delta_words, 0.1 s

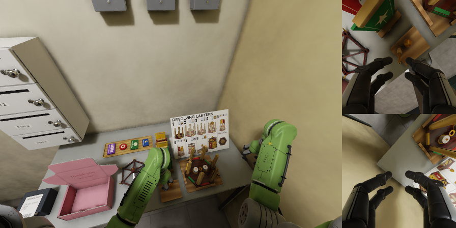R 419 610 335, 7 99 12, -86 0 51, 26, tips 18 -21 146, 18 21 147, -18 21 147, -18 -21 147. L -50 711 253, 0 100 0, 85 0 -53, 26, tips 19 20 147, 18 -21 147, -18 -21 147, -18 21 147. Base. Camera 835, 0 67 74, 100 0 0

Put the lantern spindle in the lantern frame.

R right 0 open 1t500500501i500501500m500501500r500499500 L down 16 tipaway 0 open 1t500500500i500500500m500500500r500500500 B500500500
